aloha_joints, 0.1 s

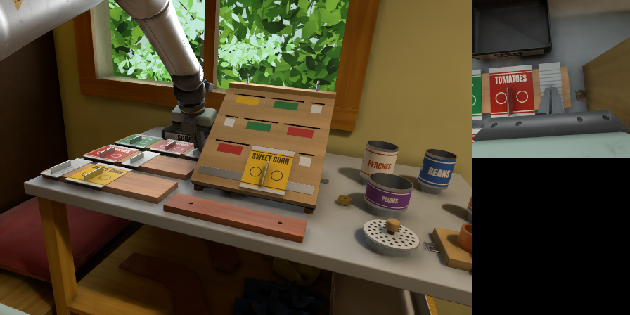R joints -9 62 -3 63 -1 33 9, 789 93 34, 38 0 -93, 0 -100 -1, 2. Torso joints 521. Base. Camera -10 -257 326, 90 27 -34, 31 -95 6
[-0.160, 1.085, -0.046, 1.093, -0.020, 0.578, 0.165, 0.02, 0.521, 0.000, 0.000, 0.000]

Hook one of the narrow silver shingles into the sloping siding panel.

[-0.162, 1.078, -0.047, 1.096, -0.020, 0.582, 0.167, 0.00, 0.521, 0.000, 0.000, 0.000]
